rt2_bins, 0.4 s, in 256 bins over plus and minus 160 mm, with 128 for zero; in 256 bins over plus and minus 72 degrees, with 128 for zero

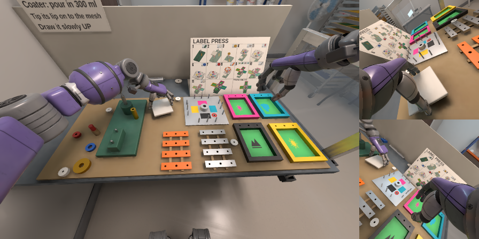R 480 -302 228, -1 0 -100, 97 25 -1, 39, tips 15 20 124, 24 74 125, 6 73 125, -10 40 66. L 628 71 50, 0 0 -100, -30 95 0, 96, tips 15 9 124, 23 -101 125, 6 -103 125, -10 -40 66. Base. Head -2 50. Camera 177 -3 464, 65 -3 -76, -4 -100 0

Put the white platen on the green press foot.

0 128 129 128 128 128 128 151 128 128 128 128 128 128 128 128 128 128 128 128 128 128 125 128 128 128 47 128 122 129 128 131 129 128 131 128 128 128 128 128 128 128 128 128
